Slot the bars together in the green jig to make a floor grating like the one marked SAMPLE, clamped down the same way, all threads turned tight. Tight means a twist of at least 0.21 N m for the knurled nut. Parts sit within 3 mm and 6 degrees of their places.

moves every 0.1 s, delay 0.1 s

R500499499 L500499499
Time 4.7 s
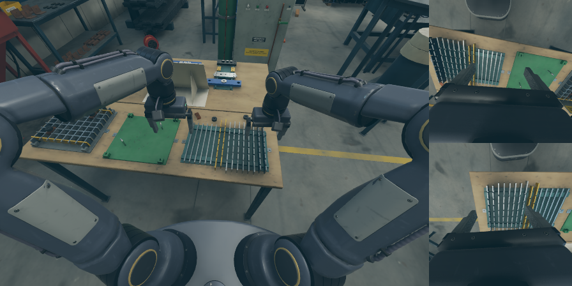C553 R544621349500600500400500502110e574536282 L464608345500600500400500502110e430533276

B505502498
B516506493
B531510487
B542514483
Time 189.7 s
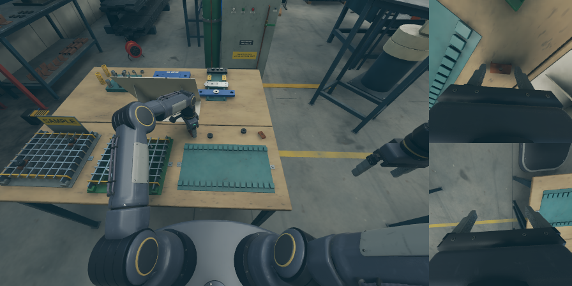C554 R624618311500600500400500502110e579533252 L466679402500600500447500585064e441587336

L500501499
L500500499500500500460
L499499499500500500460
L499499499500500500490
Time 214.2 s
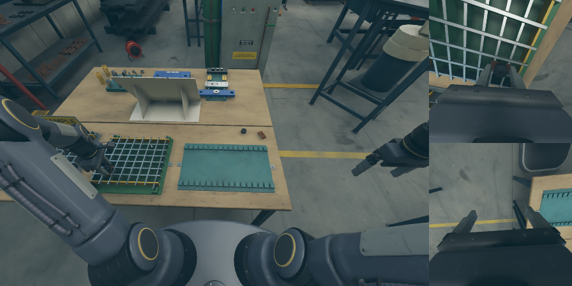C553 R624618311500600500400500502110e580533252 L380665338500600500525500403041e411549295

L500499499500448500500
L500500499500447500500
L500500499500459500500
L500499499500481500500
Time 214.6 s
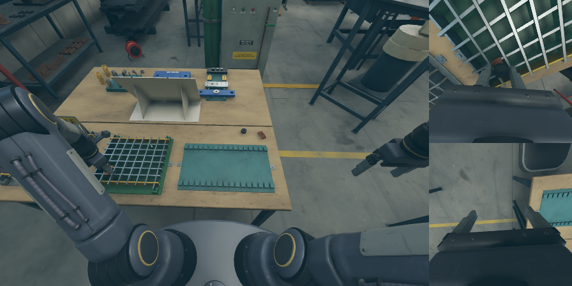C553 R624618311500600500400500502110e580533252 L380665338500600500591500458041e417549300

hold
hold
L500500499500501500460
hold
hold
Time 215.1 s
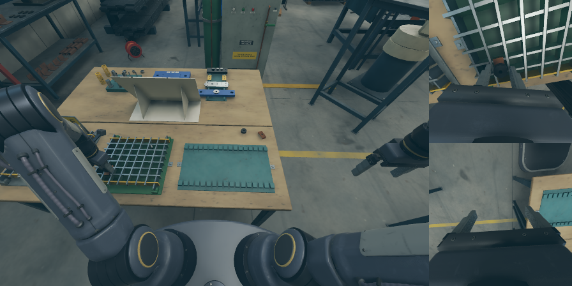C553 R624618311500600500400500502110e580533252 L380665338500600500594500466041e417549300

hold
hold
hold
hold
hold
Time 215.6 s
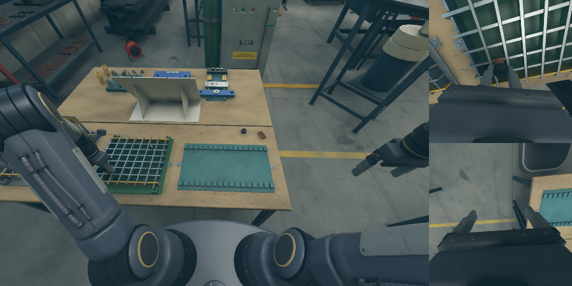C553 R624618311500600500400500502110e580533252 L380665338500600500594500466031e417549300

L500499499500511500500
L500499499500532500500
L500499499501548500500e486499488
L500499499501553500500
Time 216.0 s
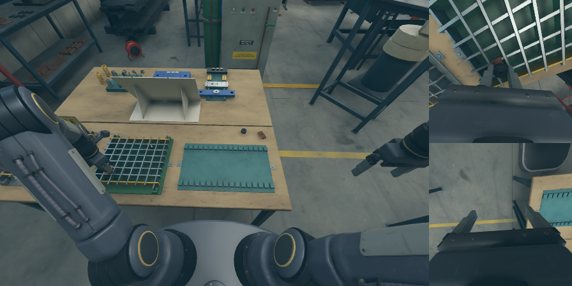C553 R624618311500600500400500502110e579533252 L380666338500600500572500431031e414549298

L499499500500552500500
L499499500500553500500
L499499500501552500500
L499499500501553500500
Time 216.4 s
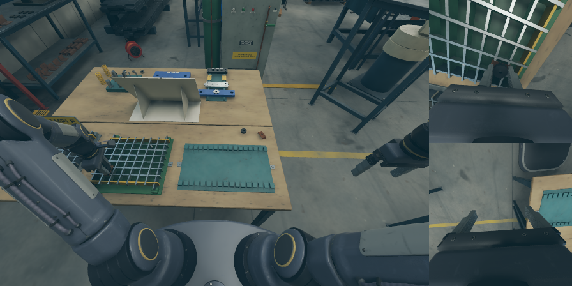C553 R624618311500600500400500502110e579533252 L380666338500600500512500401031e410549295

L499499500501553500500
L499499500501553500500
L499499501501553500500
L499499501501553500500
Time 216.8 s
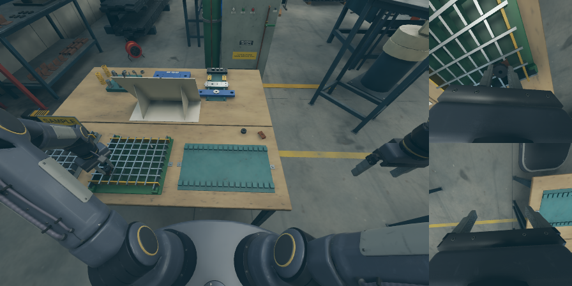C553 R624618311500600500400500502110e580533252 L380666337500600500430500428031e405550290

L500499501501552500500
L500499501501552500500
L500499501501552500500
L500499501501552500500e488505491
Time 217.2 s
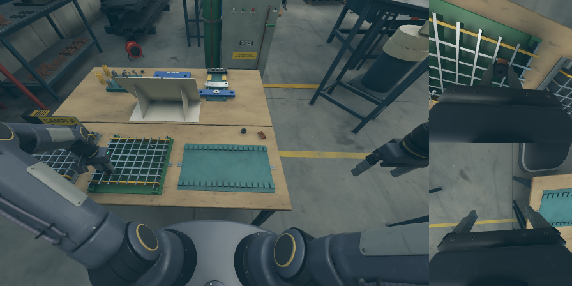C553 R624618311500600500400500502110e580533252 L380666337500600500400500497031e401551287

L500499501501554500500
L500499501501553499500
L501499501501553499500
L501499501501553500500
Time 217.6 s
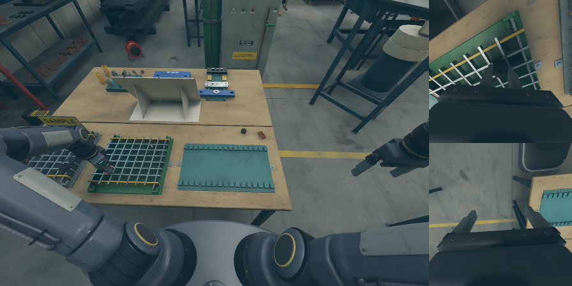C553 R624618311500600500400500502110e580533252 L380666337500600500422500563031e398553284

L501499501500552500500
L501499501500553500500
L501499501501553500500
L501499500500554499500
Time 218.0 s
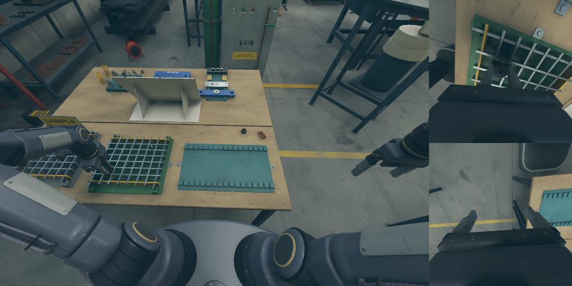C553 R624618311500600500400500502110e580533252 L380666338500600500489500599031e394555282

L501499500500553500500
L501499500501552500500
L501499500500553500500
L501499500500552500500e490509492
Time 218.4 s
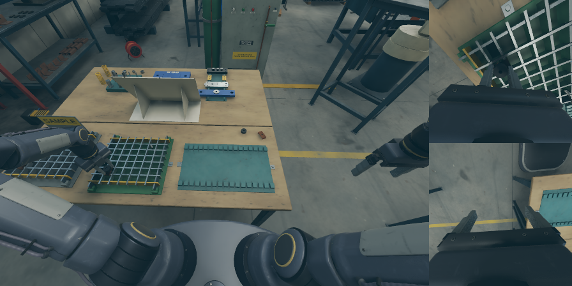C553 R624618311500600500400500502110e580533252 L380666338500600500570500571031e390558278

L501499500500541499500
L501499499500521499500
hold
hold
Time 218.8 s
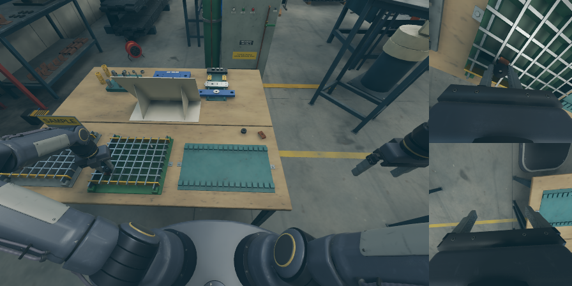C553 R624617311500600500400500502110e580533252 L380666338500600499592500540031e388559276

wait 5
L501499499501500500510
hold
hold
hold
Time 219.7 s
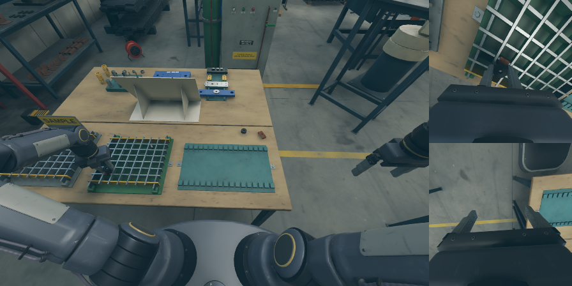C553 R624617311500600500400500502110e580533252 L380666338500600500592500540031e388559276

hold
hold
L500499499500488500500
L501499499500467500500
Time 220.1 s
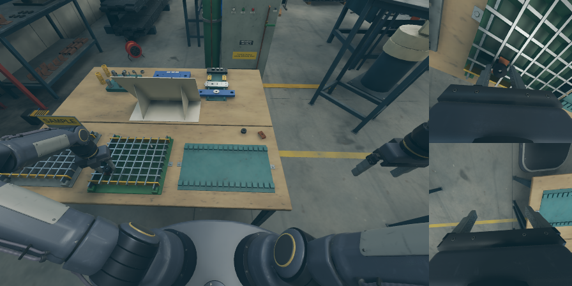C553 R624617311500600500400500502110e580533252 L380666338500600500588500547041e388559276

L501499499500453500500
L500499499500449500500
L500499499500447500500
L500499499500446500500
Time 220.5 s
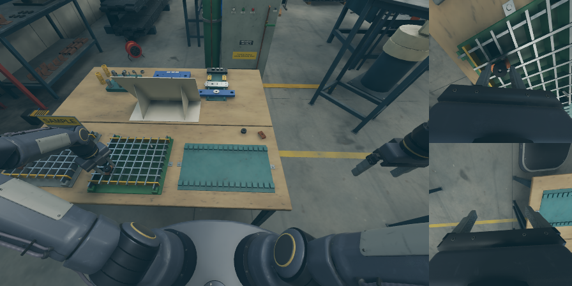C553 R624617311500600500400500502110e580533252 L380666338500600500535500594041e392556279

L500499499500447500500
L500499499500448500500
L500499499500448500500
L500499499500448500500
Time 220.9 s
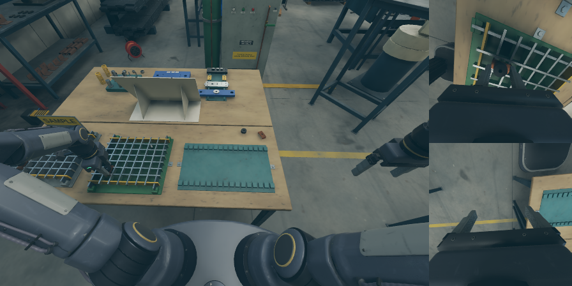C553 R624617311500600500400500502110e580533252 L380665338500600500458500591041e396554282

L500499499500447500500
L500499499500448500500
L500500499500448500500e505497505
L500500499500449500500
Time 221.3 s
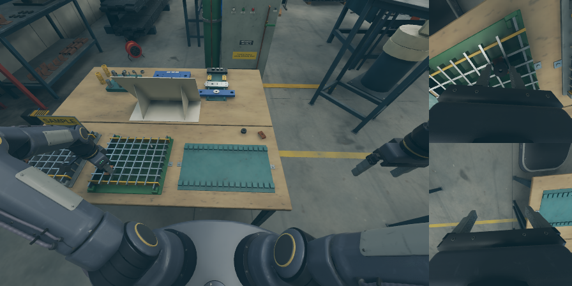C553 R624617311500600500400500502110e580533252 L380665338500600500410500543041e399552285

L500500498500447499500
L501499499500447499500
L500499499500447500500
L500499499500448500500
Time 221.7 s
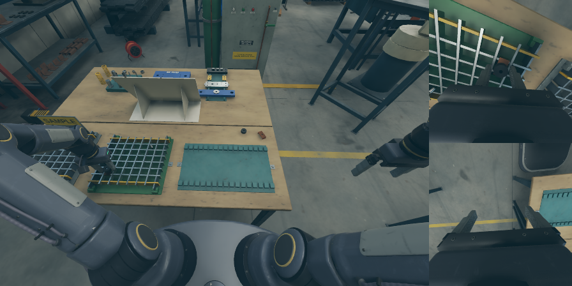C553 R624618311500600500400500502110e580533252 L380666338500600500410500457041e403551288

L501499499500448500500
L501499499500448500500
L500500499500449500500
L500500499500449500500
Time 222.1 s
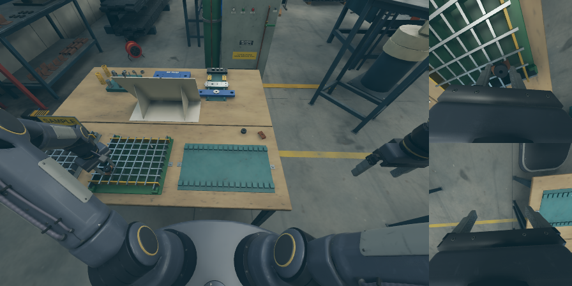C553 R624618311500600500400500502110e580533252 L380666338500600500465500406041e407549292

L500499499500447500500
L500499499500447500500
L500499499500448500500
L500499500500447500500e509500508
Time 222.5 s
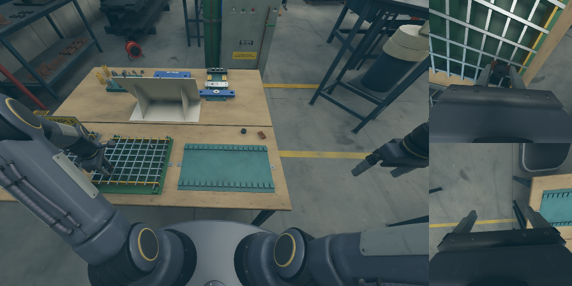C553 R624618311500600500400500502110e580533252 L380666338500600500534500406041e411549295

L500499500500448500500
L500500499500448500500
L500500499500460500500
L500499499500481500500
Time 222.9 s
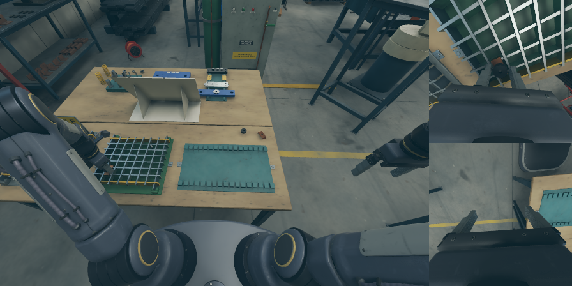C553 R624618311500600500400500502110e580533252 L380666338500600500589500455041e415549299

hold
hold
L500500499500500500460
hold
hold
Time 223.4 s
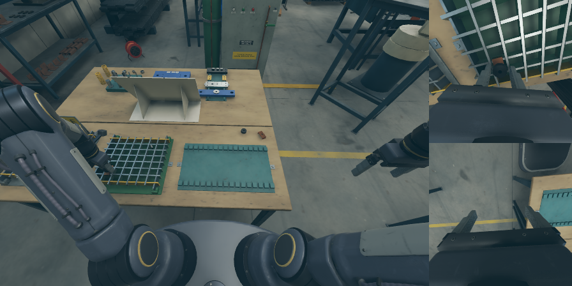C553 R624618311500600500400500502110e580533252 L380666338500600499593500464041e416549300

hold
hold
hold
L501499499500512500500
L501499499500533500500
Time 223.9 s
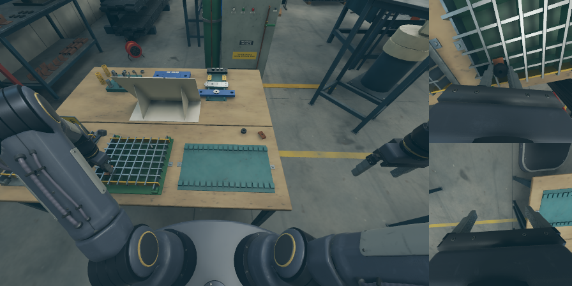C553 R624618311500600500400500502110e580533252 L380666338500600500593500464031e416549300

L501499499500548500500
L501499499500553500500
L500499499500553500500
L500499499501552500500
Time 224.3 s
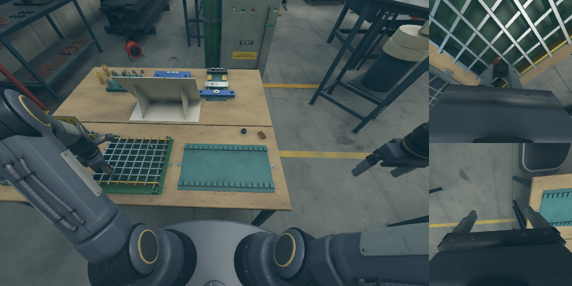C553 R624618311500600500400500502110e580533252 L380666338500600500556500417031e413549297

L500499499501552500500
L500499500500553500500
L500499500500552500500
L500499500500552500500
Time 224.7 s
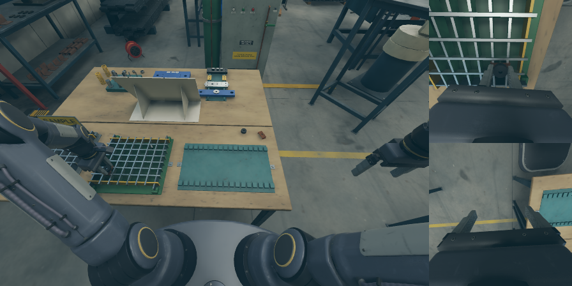C553 R624618311500600500400500502110e580533252 L380666338500600500471500404031e407549292

L500499500500552500500
L500499500500552500500
L501499500500553500500e488504490
L501499500500553500500
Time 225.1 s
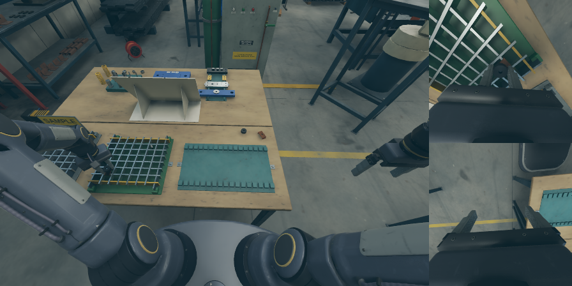C553 R624618311500600500400500502110e580533252 L380666337500600500412500453031e403551288

L501499500500552500500
L501499500500553500500
L501499501500552500500
L501499500500553500500
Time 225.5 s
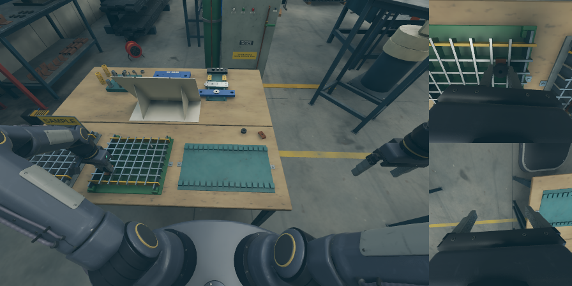C553 R624617311500600500400500502110e580533252 L380666337500600500404500529031e399552285

L501499500500553499500
L502499500500553499500
L502499500501552499500
L502499500500552499500
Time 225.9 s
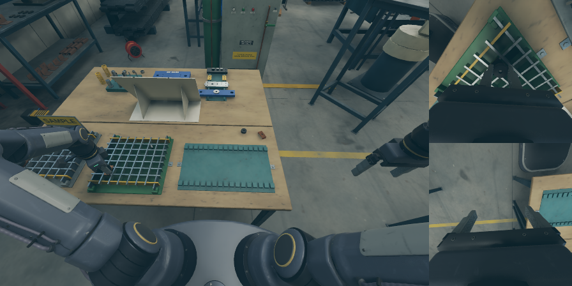C553 R624617311500600500400500502110e580533252 L380666337500600500445500583031e396553283

L502499500500553500500
L502499500500553500500
L502499500500552499500
L502499499500553499500e489508492
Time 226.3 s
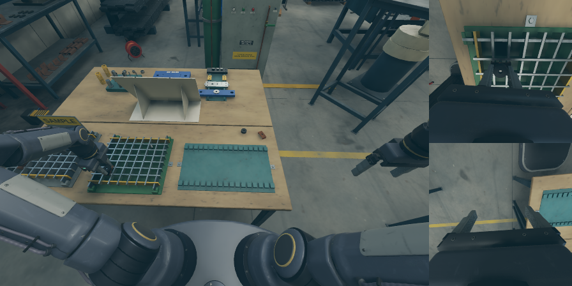C553 R624617311500600500400500502110e580533252 L380666338500600500529500596031e392556279

L502499499500552500500
L502499499500553500500
L502499499500541500500
L502499499500520500500
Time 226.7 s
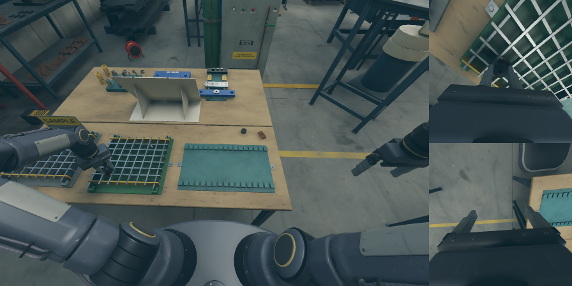C553 R624618311500600500400500502110e580533252 L380666338500600500588500548031e388559276

L501499499500505500500
hold
hold
L501499499500499500510
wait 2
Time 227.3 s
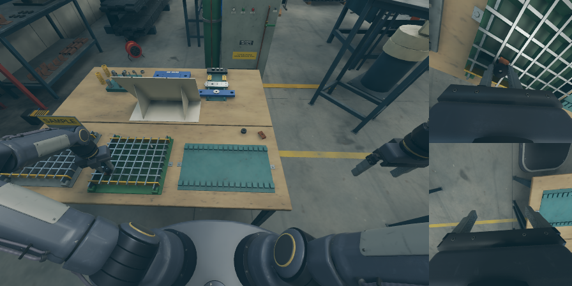C553 R624618311500600500400500502110e580533252 L380666338500600500592500540031e388559276

hold
hold
hold
L500499499500489500500
